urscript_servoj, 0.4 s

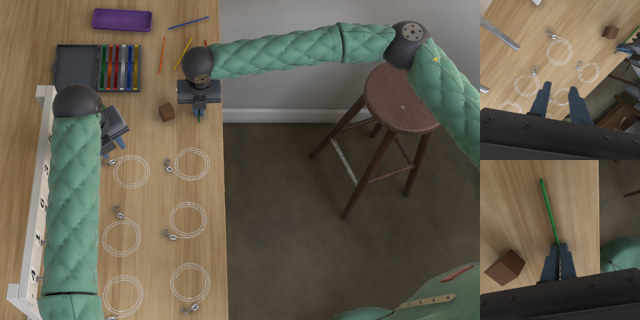R joints 92 14 -96 75 93 -84 95, 889 81 812, 0 0 -100, -56 -83 -1, 4. L joints 112 55 -101 91 112 -89 28, 824 369 1023, -1 -21 -98, -14 -97 21, 30. Torso joints 505. Camera 251 584 2127, 31 -34 -89, -63 -77 7
servoj([1.6074, 0.2487, -1.6758, 1.3167, 1.6213, -1.4735, 1.6600]) # right
rq_move(245) # right
servoj([1.9488, 0.9637, -1.7664, 1.5907, 1.9517, -1.5588, 0.4864]) # left
rq_move(185) # left
set_torso([0.505])

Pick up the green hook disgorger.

servoj([1.6143, 0.2678, -1.6548, 1.3438, 1.6134, -1.4520, 1.6692]) # right
rq_move(255) # right
servoj([1.9258, 0.9400, -1.7494, 1.5697, 1.9707, -1.5407, 0.4634]) # left
